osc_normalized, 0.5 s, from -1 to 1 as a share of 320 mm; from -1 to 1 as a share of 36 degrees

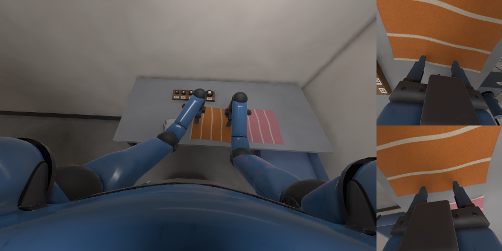R 574 -248 844, 0 0 -100, 100 -6 0, 66. L 586 -31 845, 0 0 -100, -100 6 0, 66. Base. Camera 97 4 1586, 50 3 -87, 6 -100 0

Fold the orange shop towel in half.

[-0.010, 0.004, -0.087, 0.000, 0.000, 0.000, 0.45, -0.005, 0.002, -0.090, 0.000, 0.000, 0.000, 0.44, 0.000, 0.000, 0.000]
